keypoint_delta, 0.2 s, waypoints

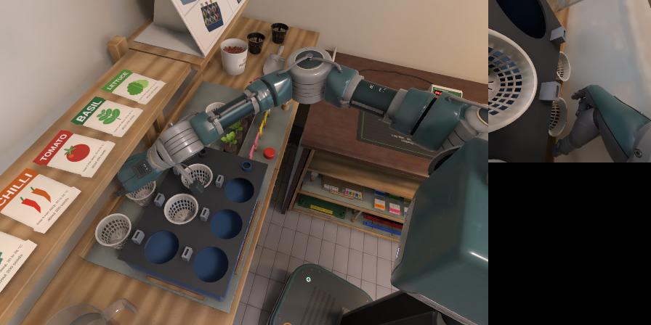R -251 628 384, -35 84 42, -76 0 -65, 72, tips 16 -12 123, 15 105 124, 6 44 74, -10 41 66, -21 39 60. Base. Camera 731, 4 81 59, 100 -5 0

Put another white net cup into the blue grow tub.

R501501500503499502496499496t500499500i500501499m500500500r500500499l500500499 B500500500
